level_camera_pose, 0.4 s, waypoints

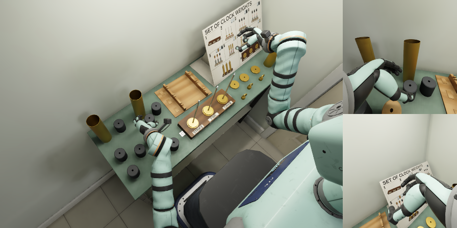R 264 544 594, -74 64 19, 25 0 97, 39, tips 13 4 96, 13 74 97, 5 36 62. L -81 758 358, 19 72 67, 96 0 -28, 58, tips 13 -4 104, 20 -74 106, 6 -74 105. Base. Camera 866, 2 89 46, 100 -2 0
R566636398426564519525500597039t500500500i500500500m500500500 L480690339519572567596500472058t500500500i500500500m500500500 B500500500

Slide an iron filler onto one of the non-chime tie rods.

L478694341512571570599500483058
